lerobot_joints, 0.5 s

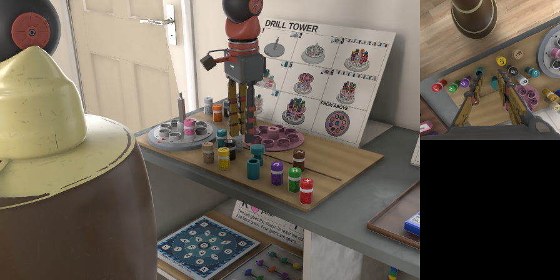R joints 5 9 42 102 2 26 15, 493 -35 112, 0 1 -100, 37 93 1, 36. Torso joints 305. Base. Camera -297 -745 550, 64 66 -40, 71 -71 -5
{"j1.pos": 4.9, "j2.pos": 9.4, "j3.pos": 42.3, "j4.pos": 101.7, "j5.pos": 1.9, "j6.pos": 26.4, "j7.pos": 14.8, "grip.pos": 27, "t1.pos": 305.0, "forward.pos": 0.0, "left.pos": 0.0, "turn_left.pos": 0.0}

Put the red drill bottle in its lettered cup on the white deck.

{"j1.pos": 20.7, "j2.pos": 11.4, "j3.pos": 41.9, "j4.pos": 99.8, "j5.pos": 0.4, "j6.pos": 27.2, "j7.pos": 2.4, "grip.pos": 27, "t1.pos": 305.0, "forward.pos": 0.0, "left.pos": 0.0, "turn_left.pos": 0.0}
